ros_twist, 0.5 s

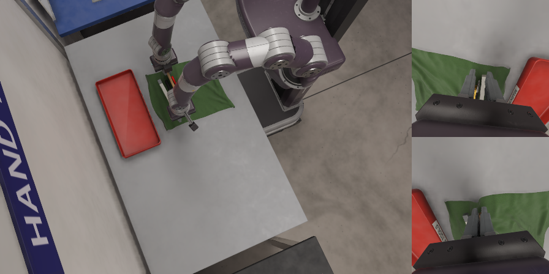R 452 -90 44, 1 1 -100, -100 -3 -1, 8. L 461 121 58, -1 0 -100, 100 1 -1, 24. Base. Camera 514 528 1462, -7 -21 -98, -93 38 -1

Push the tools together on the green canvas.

right_twist: {linear: {x: -0.002, y: -0.001, z: 0.020}, angular: {x: 0.00, y: 0.00, z: 0.00}}
right_gripper: {position: 0.000}
left_twist: {linear: {x: 0.000, y: 0.000, z: 0.000}, angular: {x: 0.00, y: 0.00, z: 0.00}}
left_gripper: {position: 0.024}
cmd_vel: {linear: {x: 0.000, y: 0.000}, angular: {z: 0.000}}
